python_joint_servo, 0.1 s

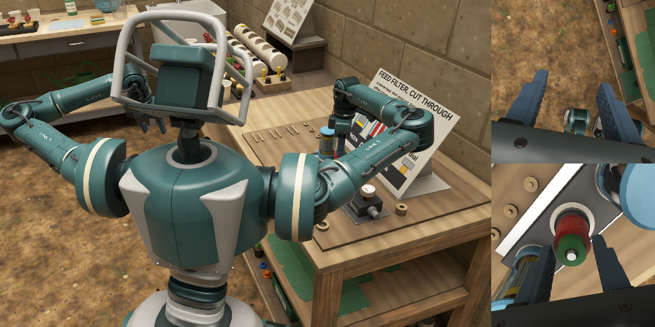R joints 107 48 -108 84 -78 86 126, 525 -298 141, 0 0 -100, -100 4 0, 39. L joints 118 69 -95 126 -86 90 57, 406 272 235, 34 0 -94, 0 -100 0, 51. Torso joints 333. Base. Camera -613 -270 834, 81 20 -55, 22 -98 -4
right.servo_j([1.866, 0.841, -1.888, 1.461, -1.364, 1.497, 2.193])
right.gripper.move(0.039)
left.servo_j([2.054, 1.202, -1.657, 2.196, -1.509, 1.579, 0.993])
left.gripper.move(0.051)
torso.move(0.333)
base.move(0.000, 0.000, 0.000)

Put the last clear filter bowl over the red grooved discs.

right.servo_j([1.885, 0.839, -1.896, 1.462, -1.354, 1.504, 2.193])
left.servo_j([2.053, 1.203, -1.658, 2.197, -1.510, 1.578, 0.993])
